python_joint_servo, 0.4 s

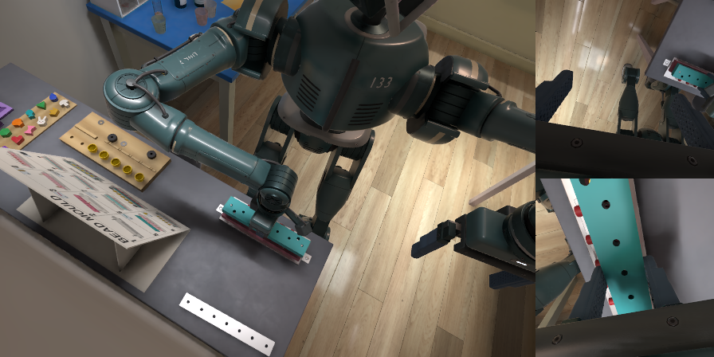R joints 93 25 -105 116 -94 76 10, 351 -49 65, 0 0 -100, 99 -15 0, 41. L joints 128 49 -97 98 117 -108 51, 416 241 359, 0 1 -100, 0 -100 -1, 110. Torso joints 362. Base. Camera 635 -37 773, -50 -6 -86, -34 93 13
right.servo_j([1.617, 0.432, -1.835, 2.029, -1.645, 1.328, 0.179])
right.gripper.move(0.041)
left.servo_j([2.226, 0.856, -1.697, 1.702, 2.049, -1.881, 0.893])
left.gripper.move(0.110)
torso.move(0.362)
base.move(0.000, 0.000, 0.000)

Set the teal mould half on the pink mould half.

right.servo_j([1.583, 0.426, -1.861, 2.014, -1.689, 1.304, 0.181])
right.gripper.move(0.033)
